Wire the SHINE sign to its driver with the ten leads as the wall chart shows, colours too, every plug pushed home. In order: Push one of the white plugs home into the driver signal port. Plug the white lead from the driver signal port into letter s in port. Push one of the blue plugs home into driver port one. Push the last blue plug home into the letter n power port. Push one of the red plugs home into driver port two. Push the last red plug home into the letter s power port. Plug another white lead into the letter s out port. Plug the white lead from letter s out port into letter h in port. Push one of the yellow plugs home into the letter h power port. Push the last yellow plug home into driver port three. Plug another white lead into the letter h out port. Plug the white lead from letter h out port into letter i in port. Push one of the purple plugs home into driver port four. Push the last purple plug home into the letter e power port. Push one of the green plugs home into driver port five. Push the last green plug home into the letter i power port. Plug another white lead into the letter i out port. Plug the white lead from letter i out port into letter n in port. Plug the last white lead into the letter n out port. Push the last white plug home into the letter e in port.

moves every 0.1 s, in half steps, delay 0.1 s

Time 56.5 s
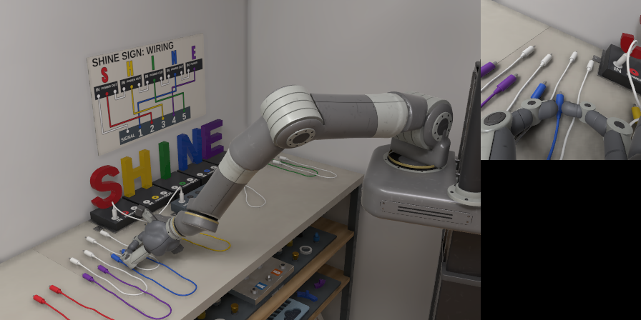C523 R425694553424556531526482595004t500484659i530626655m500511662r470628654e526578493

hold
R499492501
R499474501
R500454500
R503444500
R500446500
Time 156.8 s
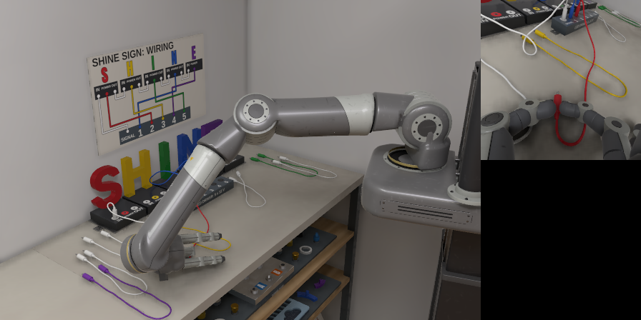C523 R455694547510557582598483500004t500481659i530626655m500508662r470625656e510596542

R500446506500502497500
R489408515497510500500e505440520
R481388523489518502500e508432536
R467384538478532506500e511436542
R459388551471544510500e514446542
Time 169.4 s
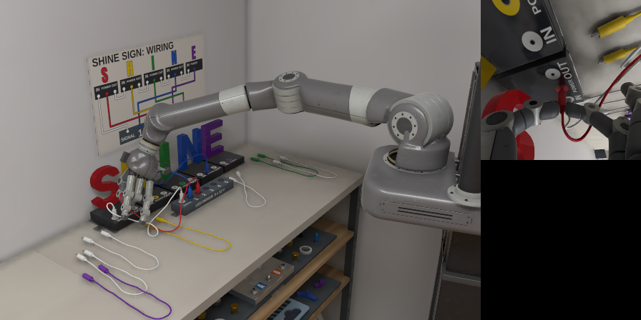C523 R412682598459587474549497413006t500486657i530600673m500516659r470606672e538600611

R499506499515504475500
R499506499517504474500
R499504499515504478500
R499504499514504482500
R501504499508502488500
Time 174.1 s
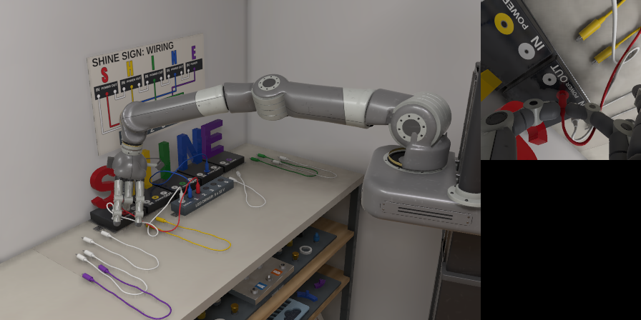C523 R412684599480598494528500404007t500487656i530613666m500517659r470613666e522597591

R500526497t500508496i500498501m500485493r500498501
R501524499
R501514499t500509495i500498501m500484492r500499501
R499510499
R499508499t500510494i500499501m500482491r500498501
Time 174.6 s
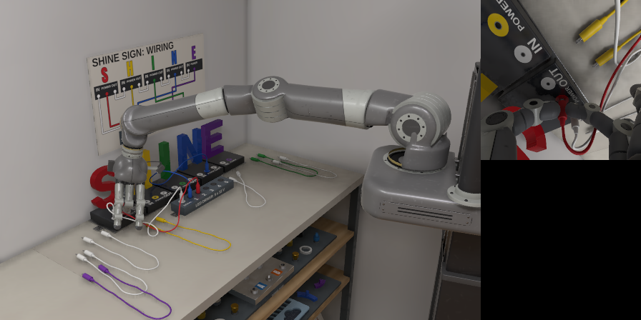C523 R413687599480598494529500404006t500487657i530610667m500516659r470611668e522599591

R499502499
R499500499t500511494i500498502m500481490r500498501
R499498499500502500500
Rt500512493m500480489r500499501
Rt500513493i500498501m500479488r500498501
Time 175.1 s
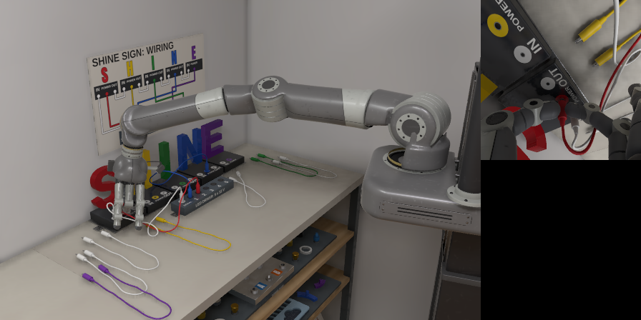C523 R413686598480598494528500404006t500487657i530608669m500516659r470608669e523598591

hold
Rt500514491i500498501m500477486r500498501
hold
Rt500515491i500498501m500475485r500499501
hold
Rt500516490i500498501m500474484r500498501
Rt500516489m500473483r500498501
hold
Rt500517488i500498501m500472481r500498501
hold
Rt500518488i500498501m500471480
Rt500519487i500498501m500470479r500498501
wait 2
Rt500520486i500498501m500468478r500498501
hold
Ri500497502m500467476r500498502
Rt500521485r500498501
Rm500466475r500498501
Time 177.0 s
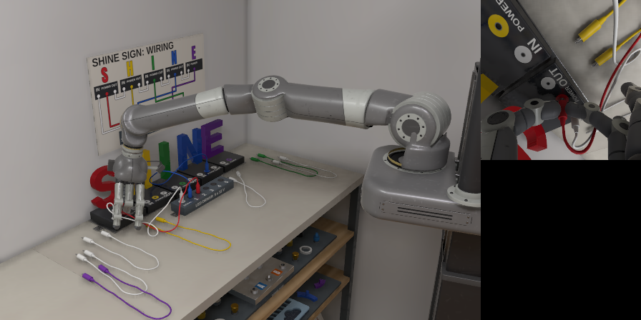C523 R413686599480598494528500404005t500488658i530599674m500516660r470599674e522598591

hold
Rt500522484i500498501m500465474r500498501
hold
Rt500523483i500498501m500464472r500498501
hold
Rt500524482i500498501m500463471r500498501
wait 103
R497502497501498499500t500521485i500497501m500466475r500497501
R497504497506492503500t500518487i500495502m500470479r500495502
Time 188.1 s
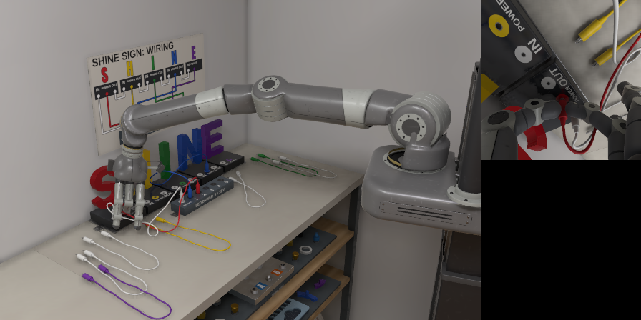C523 R413686599480598494528500404005t500488658i530596676m500516660r470596676e522599590

R496504493510486508500t500515490i500493503m500474484r500492503
R495504494511480503500t500512492i500492503m500479488r500492503
R493504493511478501500t500509495m500484492
R493504493511480498500t500506496i500499500m500489495r500500501
R495504494511482498500t500505497i500504499m500491496r500504499
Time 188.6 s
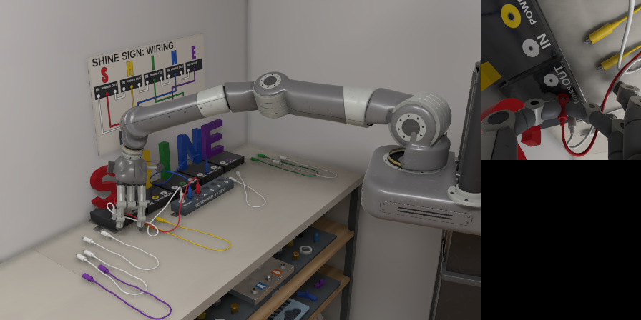C523 R412686598478598500543509410005t500488658i530587679m500516660r470586679e523596592

R495504494511486498500i500505498m500492496r500505498
R497504494509490498500t500504498i500505498r500504498
R500500497504494499500t500503498i500505498m500494497r500505498
Ri500508496m500495497r500508496
Rt500503498i500510495m500496498r500510495
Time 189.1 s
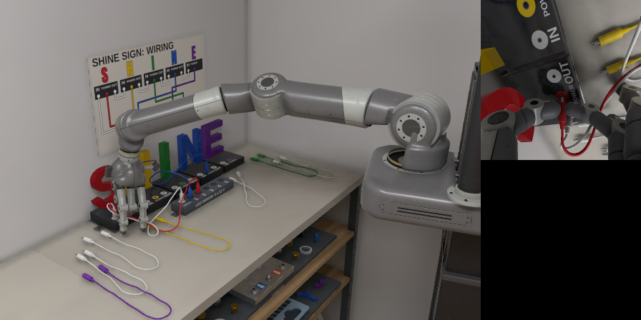C523 R411686597480598504552514416005t500487658i530594677m500516660r470593677e522596590

Ri500511494r500511494
Ri500509495r500510495
Rt500502498i500507496r500507496
Rt500500499i500508496m500498499r500508496
Rt500494499i500511493m500502499r500512492
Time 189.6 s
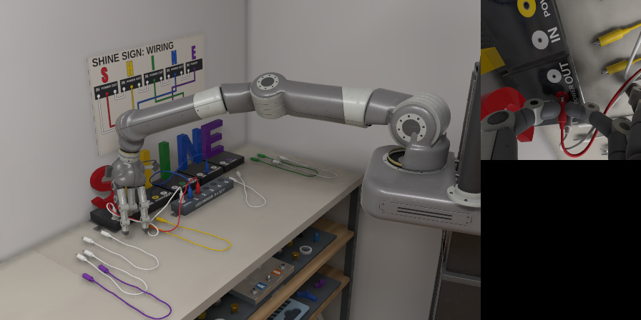C523 R411686597480598504551514415006t500487658i530607670m500516660r470607670e522596590

Rt500490501i500514489m500506500r500515489
Rt500490500i500512490
Rr500507494
Rt500495500r500503497
Rt500496500
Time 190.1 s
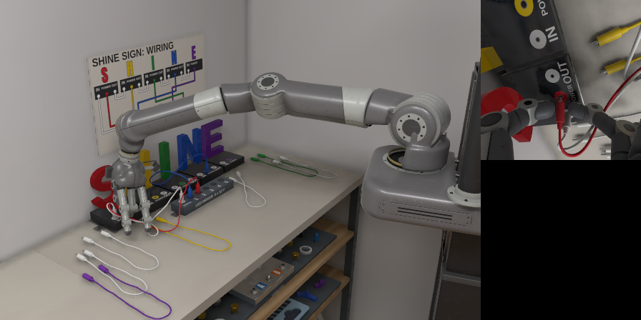C523 R412687596479598504551514415020t500478658i530624658m500521660r470623658e522596590

Rt500496500r500503497
Rt500496500
hold
Rt500496501
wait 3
R498494504500498500500
R499488501500496500500m500501500
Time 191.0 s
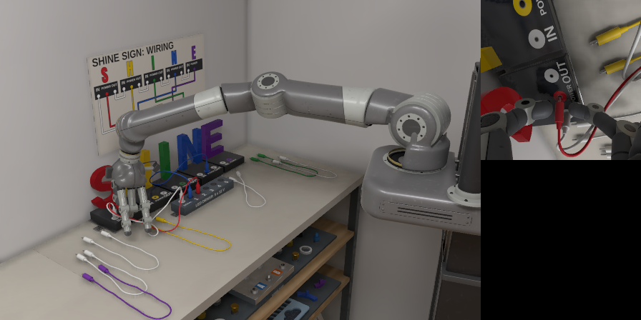C523 R412687596479598504551515415023t500476658i530624657m500521660r470622659e522595590

R496484498500494500500
R495484494500494500500
R495486488499494501500
R492486488t500502500
R493488493500498500500
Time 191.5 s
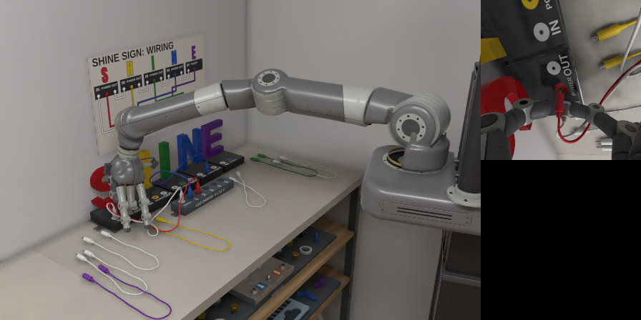C523 R410682595478597503555515418025t500474658i530624657m500522660r470623659e522594590

R496494493500498500500
R497498497
R500498500t500501500
hold
hold
R497502500496498501500
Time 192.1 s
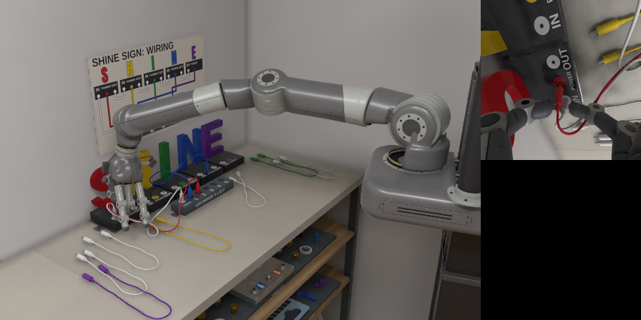C523 R410682593478597503555515418023t500476658i530624657m500522660r470623659e522593589

R494504497491498502500
R494504497
R496504496496500501500
R499502496499500501500
hold
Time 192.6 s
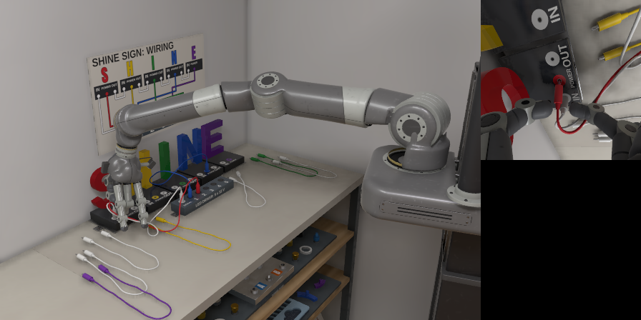C523 R408682592476597498556512418023t500476658i530624657m500522660r470623659e521595589

hold
Rt500504500m500495500r500502498
Rt500505500
Rm500495500
Rt500504500m500495500
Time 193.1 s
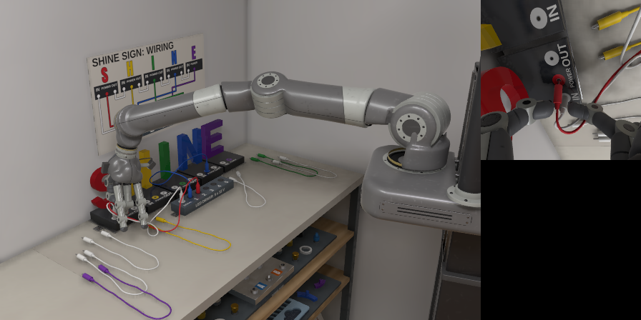C523 R408683592476597498556512418016t500479658i530624657m500518660r470622660e522595590

Rt500503500m500495500
Rt500503500m500499500
Rt500504499
Rt500504499
Rt500504499
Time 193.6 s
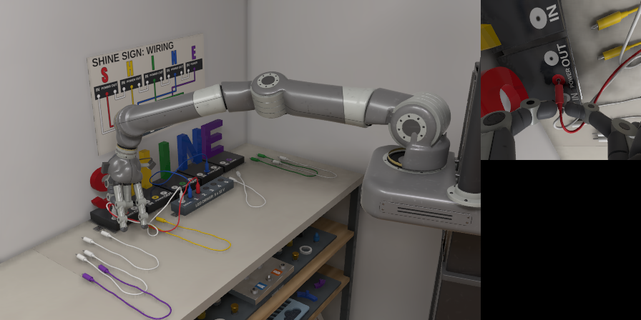C523 R408683592476597498556512418009t500483658i530624657m500516661r470622660e522595589

Rt500504500
Rt500504500
Rt500504500
Rt500500499m500497498
Rt500502498i500496504m500492496r500500499
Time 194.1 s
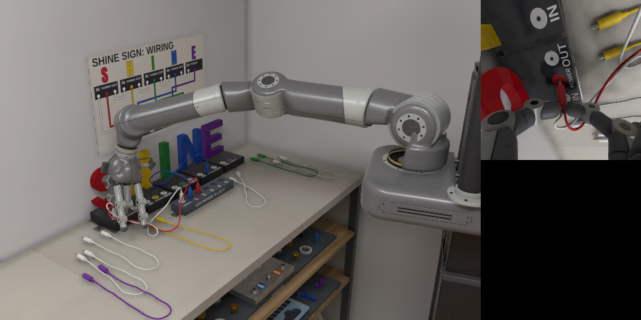C523 R408683592476597498556512418006t500488658i530624657m500517661r470622660e522595589

Rt500504496i500493506m500488493r500496503
Rt500506496i500493506m500487494r500493505
Ri500492506r500494505
Ri500492506r500496503
Ri500492506r500498501
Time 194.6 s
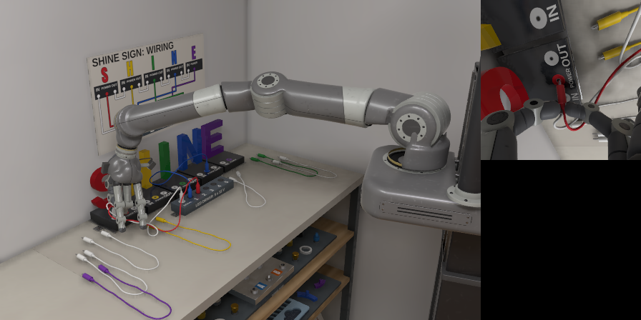C523 R408683592476597498556512418005t500487658i530617663m500515660r470611668e522595590

Ri500492505
Ri500492505r500498501
Rt500509494i500493504m500484491r500497502
Rt500516489i500495503m500473482
Rt500522483i500495502m500464471
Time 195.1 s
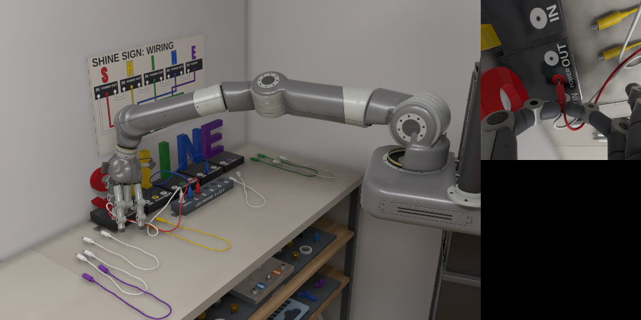C523 R408682592476597498556512418005t500487658i530604672m500515661r470607671e522595590

Ri500495502
Rt500523483i500495502m500462470r500499501
Ri500495502
Rt500523482i500496502
Rt500522483i500497502m500464471r500502499
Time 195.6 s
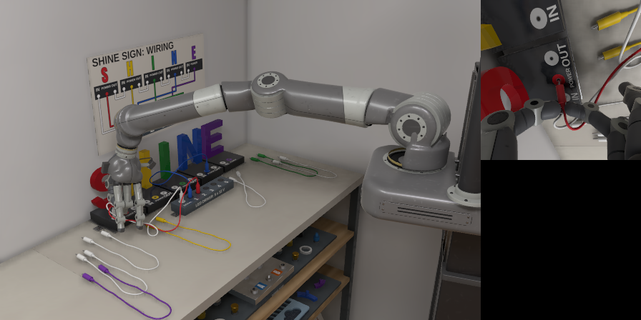C523 R409682592476597498556512418005t500487658i530596675m500515661r470605672e522595590

R500500503494502503500t500519486i500497502m500468476r500502499
R500498506488506508500t500517488i500496502m500471480r500501499
R501496510481510515500t500514491m500476484
R504494513475512517500t500511493i500499500m500479487
R505496514472514520500t500506498m500486492r500498501
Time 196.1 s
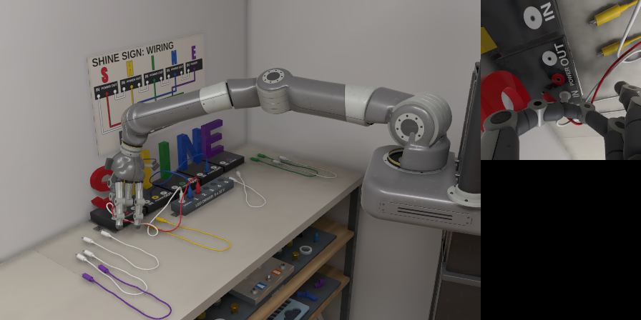C523 R409681594467594488549506413000t500493654i530592677m500509658r470606671e528595599

R507496510472514523500t500505498i500502499m500488493r500496502e559518573
R508494512473512524500t500504499m500489494e563526569
R505496509482508516500m500489494r500496502e538518541
Rr500496502e516508515
hold
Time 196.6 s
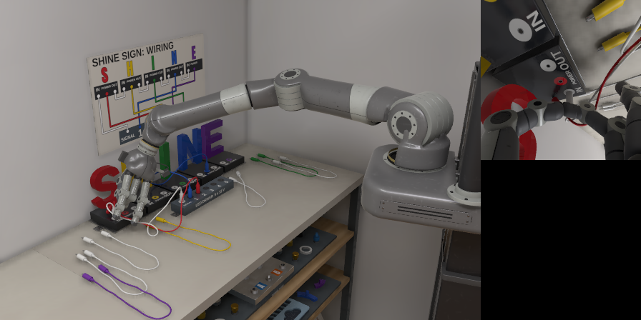C523 R410680596452584476541497409000t500492655i530594677m500510659r470602673e539598612

Rt500504499m500490495r500496502
Rt500500501i500492503m500496498r500493503
Rt500497501i500499500m500500499r500497501
Ri500508497r500503498
R500490500t500498501i500513494m500500499r500508496
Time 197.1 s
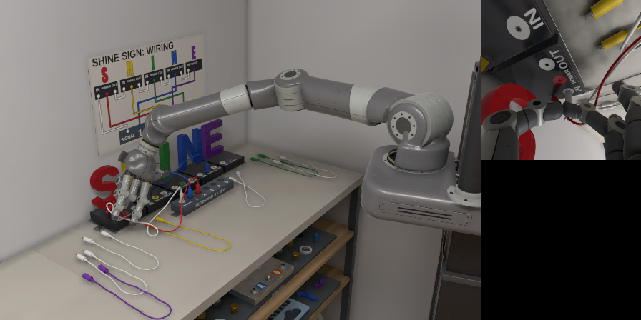C523 R410681596452584476541497409000t500490656i530593677m500511660r470596676e539598612

R500464500t500494501i500516492m500503499r500514492
R502434496503496497500t500488502i500520487m500509501r500516490
R505404487513484485500t500486502i500519487m500511501r500519486
R511388476525470474500t500489501i500515489r500515489
R529392460534460463500t500494500i500510492
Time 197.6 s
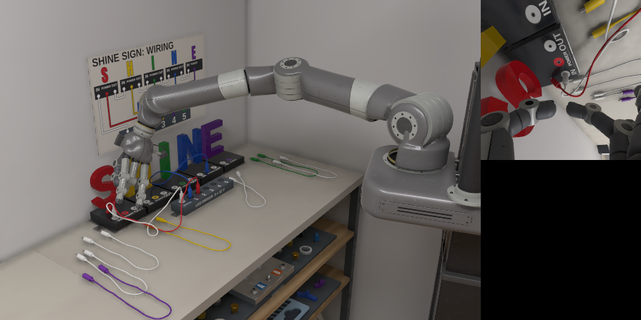C523 R411661594463590479552501414020t500478658i530619661m500521660r470619661e535586607

R553408451542452457500r500505496
R572420451547448454500r500503498
R578432455550444454500t500501500m500500499
R565448462553438454500t500501500
R541464471554434459500
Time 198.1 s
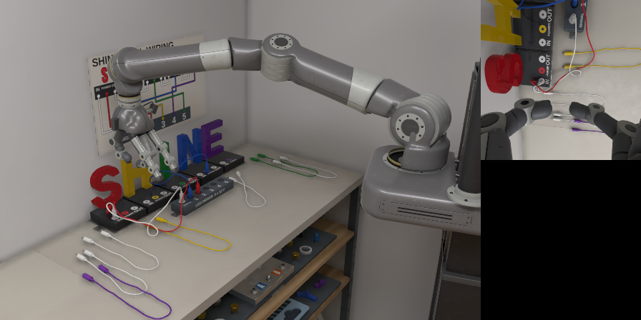C523 R430640583503599515588504453023t500476658i530624657m500522660r470625657e525568586

R498484474554430467500e463510418
R461506478551428478500
R429538481543432491500
R413566485533442500500
R427592491521460505500
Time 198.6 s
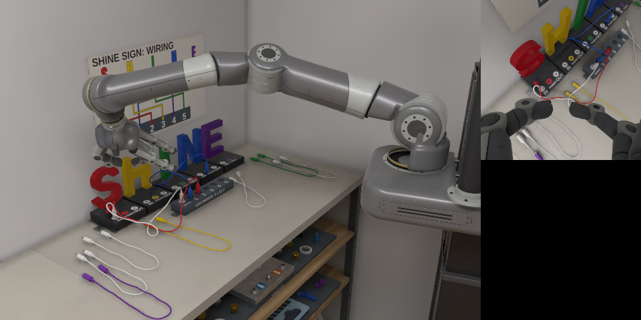C523 R418645578495584555599497514023t500476657i530625657m500522660r470625657e515577568

R449604498511476506500
R474588502505488506500
R490566507
R495554518
R495548527
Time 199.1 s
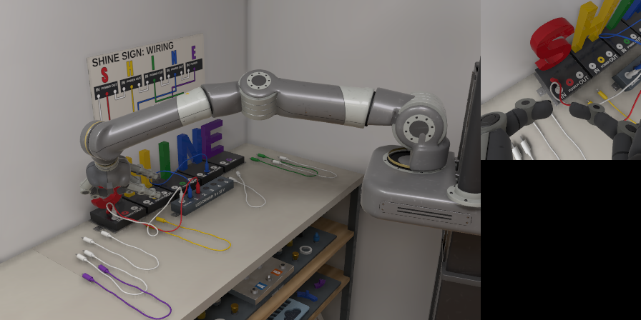C523 R410666580487580558597498524023t500476657i530625657m500522660r470625657e513590565

R493544531500498500500
R495536527
R496528520
R497520514
R498514510
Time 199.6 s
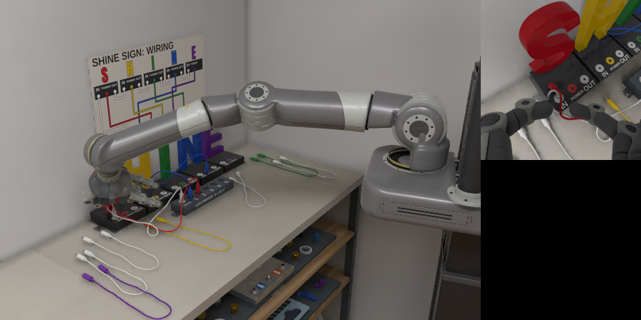C523 R409675586486580558597498525023t500476657i530625657m500522660r470625657e512596565

R498508507
hold
R500500500
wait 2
Rt500504500m500496500
hold
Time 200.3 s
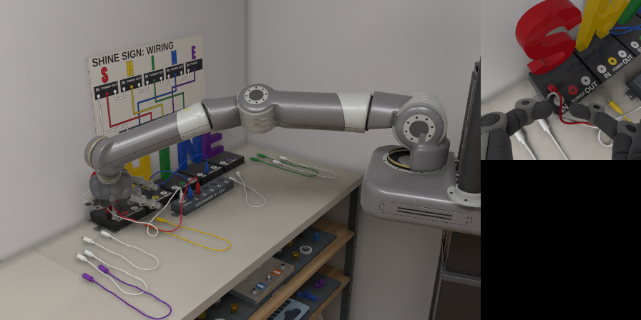C523 R408677587486580558597498525022t500477657i530625657m500522660r470625657e512597565

Rt500504500m500496500
Rt500503500m500496500
Rt500503500m500496500
Rt500503500m500496500
Rt500504500m500496500
Rt500504500m500496500
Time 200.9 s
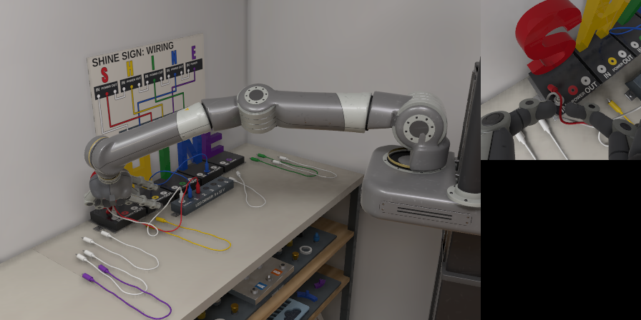C523 R408676587486580558597498525010t500482658i530625657m500515660r470625657e512597565

Rt500504500m500496500
Rt500504500m500496500
Rt500504500m500496501
Rt500504500m500495501
Rt500505500m500495500
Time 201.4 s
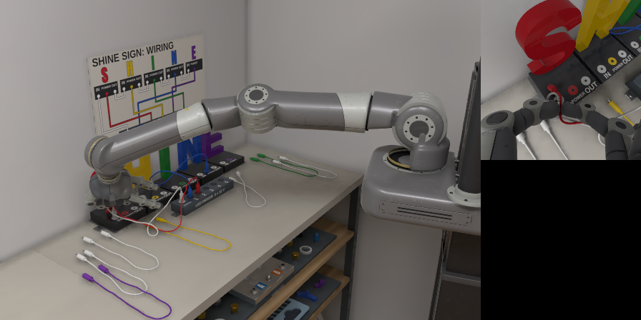C523 R408676587486580558597498525000t500487659i530625657m500510661r470625657e512597565

Rt500506499m500494499
Rt500503498m500496498
Rt500505496i500495504m500491495r500497503
Rt500508494i500493506m500486492r500493506
Rt500509494i500493506m500486492r500492507
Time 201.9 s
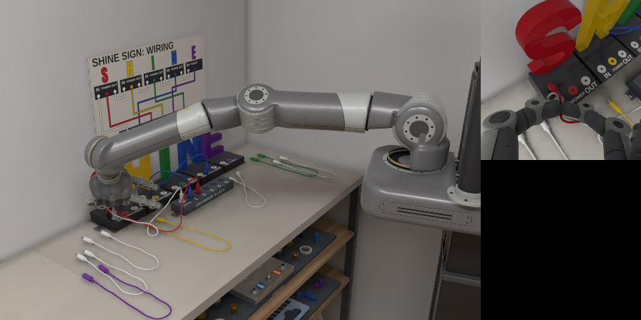C523 R408676587486580558597498525000t500488659i530622659m500508661r470624658e512597565

Ri500492506r500492506
Ri500492506r500492506
Ri500492506r500492506
Ri500492505r500492505
Ri500492505r500492505
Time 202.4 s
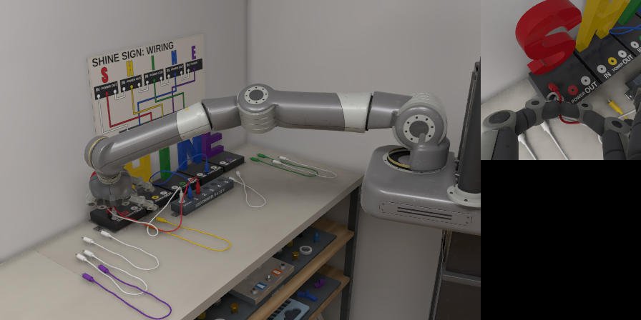C523 R408676587486580558597498525000t500489659i530611668m500507660r470612668e512597565

R500498500i500492505r500495503
R502488496i500492505r500494503
R502476493i500493504e504492510
R503472492r500495502e504488510
R505474490r500495502
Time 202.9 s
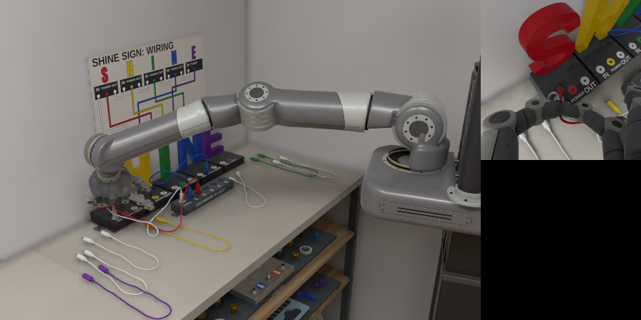C523 R409673586486580558597499525000t500489659i530599675m500507660r470601673e513595566

R512472486i500498500r500495502
R525472483r500495502
R539468475500498500500i500498501
R550468465501496499500i500498501
R557472459503492497500
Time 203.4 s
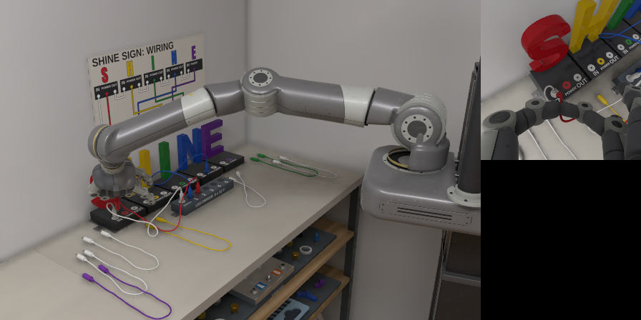C523 R415665580485580558596499527000t500489659i530597676m500507660r470595676e516583574

R560482456503488497500
R563492456504484496500e521458529
R564500458506482495500
R563510456507482496500
R556514460506484497500
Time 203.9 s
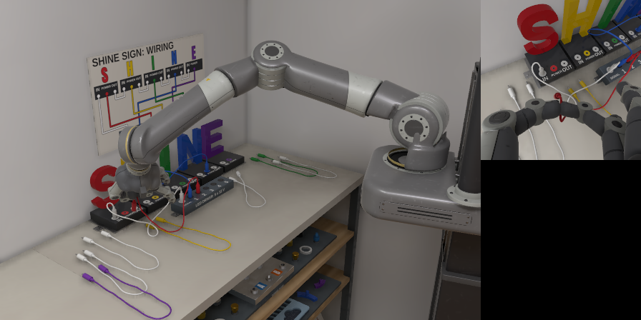C523 R432662569478577560592496540000t500489659i530595676m500507660r470595676e522570581

R534508477503490497500
R512502495
hold
hold
hold
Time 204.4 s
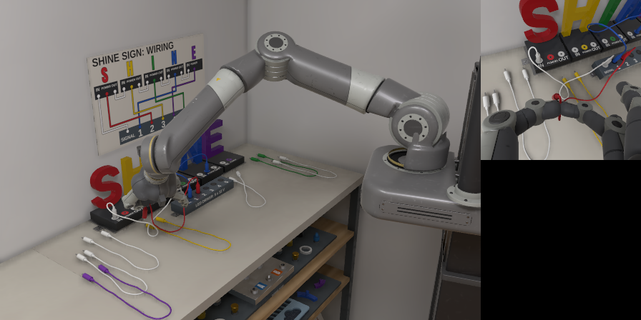C523 R438664565475576560589494546000t500489659i530595676m500507660r470595676e523568582

R525512483503492500500e504500507
R550526465507482499500e505496509
R558534460507478499500e504496504
R555538463507478499500
R551546467507480499500
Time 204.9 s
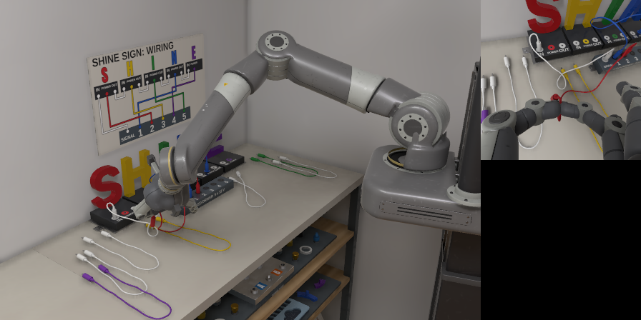C523 R448669558467574559582491556000t500489659i530595676m500507660r470595676e524567583

R545550470507482499500e490518495
R539558475506484500500e487532498
R532562482504486502500e485536492
R519552488e486534491
R512540492
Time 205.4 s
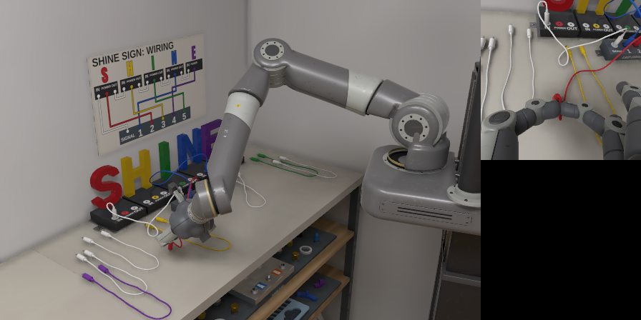C523 R459684551458570557572488568000t500489659i530595676m500507660r470595676e520575580

R518528487
R529522479
R534518475
R532516476e492510485
R528514480
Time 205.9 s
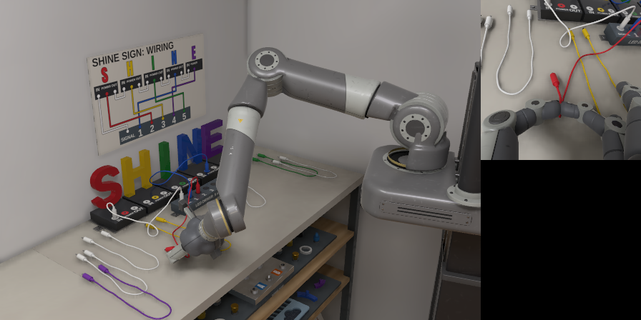C523 R465691546457570557572488568000t500489659i530595676m500507660r470595676e518577576

R525516483
R516514488
hold
hold
hold
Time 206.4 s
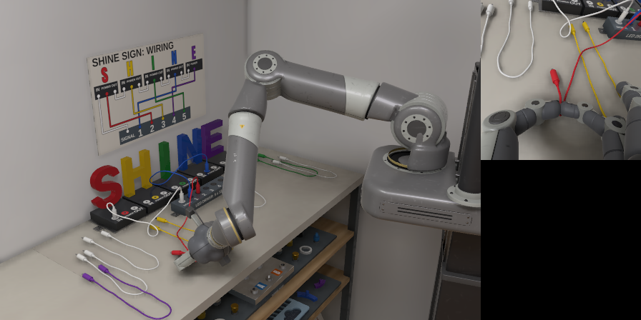C523 R469693543458570558571485569000t500489659i530595676m500507660r470599674e517578573

hold
R500500500500500500500
hold
hold
hold
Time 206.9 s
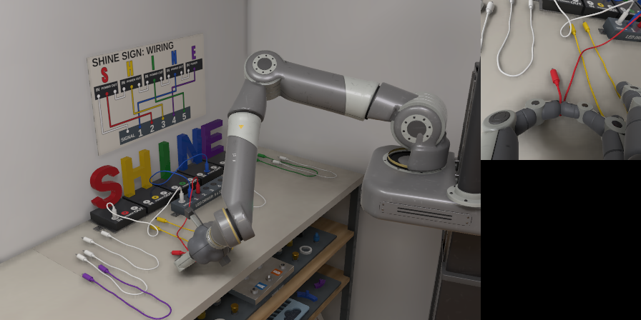C523 R469693543459570559571484569000t500489659i530595676m500507660r470597675e517578573

hold
hold
R500500500500500500500
hold
hold
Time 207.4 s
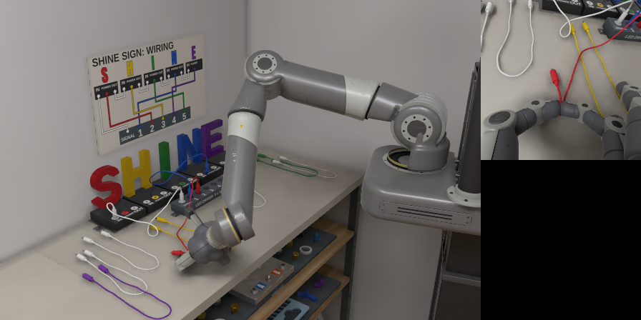C523 R469692543459570559571484569000t500489659i530595676m500507660r470596675e517578572

hold
Rt500506496i500501499m500490494r500500501
Rt500495501i500511494m500503500r500506497
Rt500479504i500523486m500522504r500515492
Rt500472505i500522487m500531506r500523485
Rt500474504i500516489m500528504r500516490
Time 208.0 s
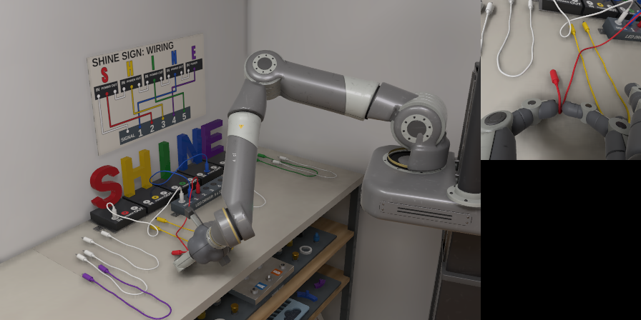C523 R469693543459570559571484569026t500474662i530614666m500523664r470610668e517578573

Rt500485502i500511492m500516502r500515489
Ri500507494m500506501
Rm500501500
Rt500499500
Rt500500499
Rt500500499
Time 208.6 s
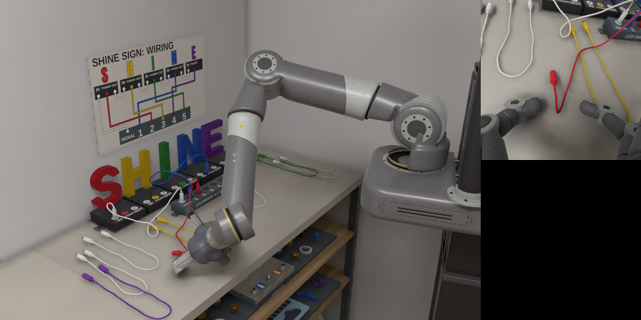C523 R469693543459570559571484569056t500459664i530624657m500538666r470624657e517578573

hold
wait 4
R500498500499500501500
R501496501496502504500
R503490500496502504500
R501480501497502503500
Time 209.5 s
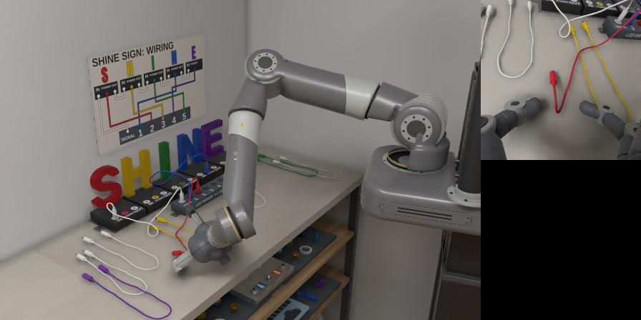C523 R469691543458570557572487568056t500459663i530625657m500538666r470624657e517576574

R500470500
R501462499e510474505
R500454500e512468508
R500444503e517458506
R500434500e520450504
